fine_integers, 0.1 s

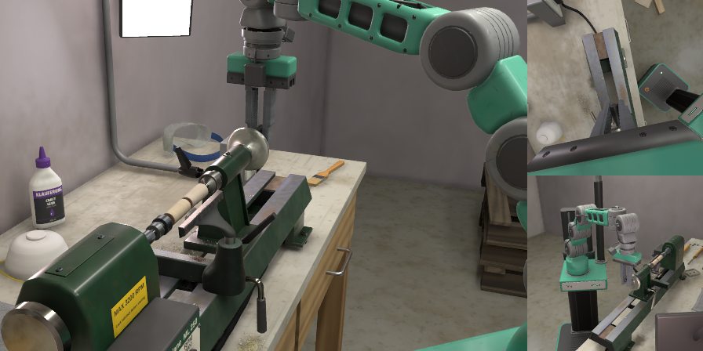R 564 250 1165, 0 0 -100, -63 -78 0, 16. Camera -441 627 1507, 87 -34 -36, -35 -94 3
56406,25043,116519,-29589,10435,-25,1591

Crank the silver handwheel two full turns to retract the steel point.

55464,23935,115154,-29630,10458,20,1158
